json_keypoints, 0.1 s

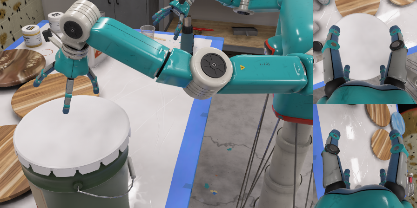R 541 -192 368, 47 58 -67, 73 -68 -7, 126, tips 0 -73 123, 72 0 123, 0 72 123, -73 0 123. L 656 427 459, 36 -15 -92, 34 -90 28, 126, tips 0 73 123, 73 0 123, 0 -73 123, -73 0 123. Camera 252 1113 951, 20 -79 -58, -97 -24 0
{"right": {"points": [484.2, -260.8, 447.8, 487.1, -142.4, 372.4, 594.2, -241.2, 362.7], "thumb": [0.0, -72.6, 123.2], "index": [72.4, 0.0, 123.3], "middle": [0.0, 72.4, 123.3], "ring": [-73.0, 0.0, 123.1]}, "left": {"points": [612.3, 445.8, 569.6, 680.2, 361.6, 479.9, 631.2, 492.9, 438.6], "thumb": [0.0, 72.9, 123.3], "index": [73.2, 0.0, 123.2], "middle": [0.0, -72.6, 123.0], "ring": [-73.0, 0.0, 122.7]}}

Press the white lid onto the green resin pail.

{"done": true}
